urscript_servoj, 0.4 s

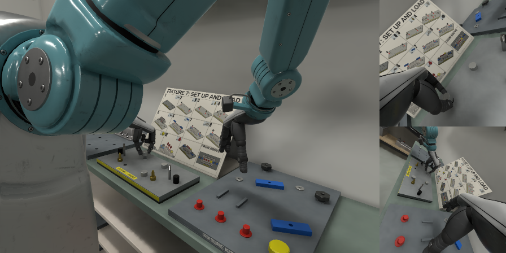R joints -5 143 -15 129 17 14 91, 400 -301 155, 0 0 -100, 73 68 0, 96, tips 15 -12 123, 21 106 124, 4 106 125. L joints 69 34 -72 111 42 -73 47, 506 70 53, 0 0 -100, -89 45 0, 9, tips 15 -29 125, 16 -60 126, 7 -45 63. Torso joints 292. Base. Camera -76 -456 355, 84 49 -25, 51 -86 4
servoj([-0.0823, 2.4904, -0.2601, 2.2539, 0.3023, 0.2447, 1.5927]) # right
rq_move(0) # right
set_thumb([0.015, -0.012, 0.123]) # right
set_index([0.021, 0.106, 0.124]) # right
set_middle([0.004, 0.106, 0.125]) # right
servoj([1.2121, 0.5901, -1.2524, 1.9435, 0.7323, -1.2777, 0.8219]) # left
rq_move(232) # left
set_thumb([0.015, -0.029, 0.125]) # left
set_index([0.016, -0.060, 0.126]) # left
set_middle([0.007, -0.045, 0.063]) # left
set_torso([0.292])
set_base([0.000, 0.000, 0.0000])

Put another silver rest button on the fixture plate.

servoj([1.1930, 0.5894, -1.2605, 1.9320, 0.7113, -1.2585, 0.8211]) # left
rq_move(255) # left
set_thumb([0.017, -0.044, 0.120]) # left
set_index([0.018, -0.047, 0.121]) # left
